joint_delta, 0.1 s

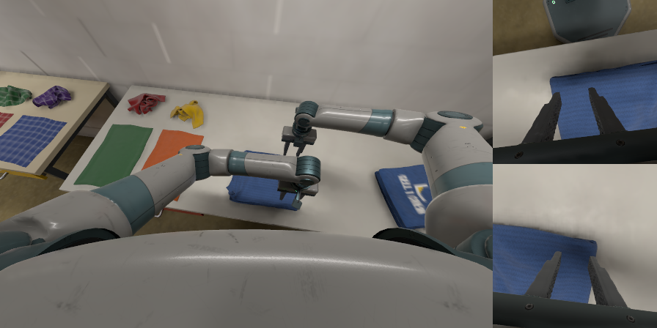R joints 64 40 -93 102 65 -77 -105, 546 -217 924, 0 -2 -100, -16 -99 2, 49. L joints 47 -6 -91 99 48 -99 93, 331 -180 924, -1 -1 -100, 16 99 -1, 50. Torso joints 922. Base. Head 0 62. Camera 120 -4 1628, 47 0 -88, 0 -100 0

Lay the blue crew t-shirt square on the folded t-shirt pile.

R495527504506502519480500 L498469495464496495500500 B500500500
